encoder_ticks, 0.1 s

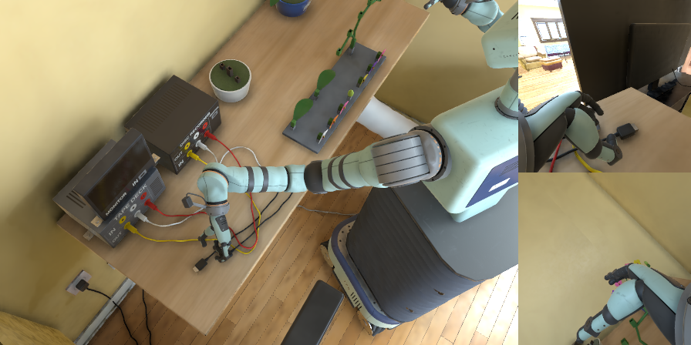R joints 23 40 -7 120 -101 27 -132, 489 -127 325, 7 99 12, 98 -9 19, 81, tips 13 -10 103, 18 89 104, 3 90 105. L joints 33 13 78 90 -33 -119 167, 152 673 38, -21 61 -77, 95 33 -1, 24, tips 13 -14 91, 14 -65 91, 5 -37 62. Torso joints 243. Base. Camera -211 701 1182, 41 -20 -89, -44 -90 0
2309,2502,1969,3419,893,2355,550,81,13,-10,103,18,89,104,3,90,105,2419,2200,2932,3068,1667,692,3947,24,13,-14,91,14,-65,91,5,-37,62,243,0,0,2048

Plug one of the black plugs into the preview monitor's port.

2309,2502,1969,3420,891,2355,553,81,13,-10,103,18,89,104,3,90,105,2428,2224,2971,3016,1633,754,3928,24,13,-14,91,13,-64,91,5,-37,62,243,0,0,2048
